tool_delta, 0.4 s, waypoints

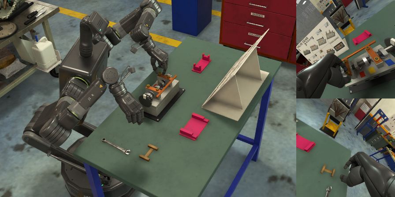R -127 1067 1064, 0 100 0, 73 0 -68, 10, tips 15 29 125, 15 65 126, 6 44 74, -10 40 66, -21 39 59. L -22 1128 1455, 0 100 0, -89 -1 45, 8, tips 15 -30 125, 15 -64 125, 6 -43 69, -10 -41 63, -22 -40 56. Camera 2119, -5 67 74, 100 7 0

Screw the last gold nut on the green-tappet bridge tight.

R500500500t500499500i500500500m500500500r500500500l501500499 L500500500500500394501t500500500i500501500m500501503r500500502l500500502
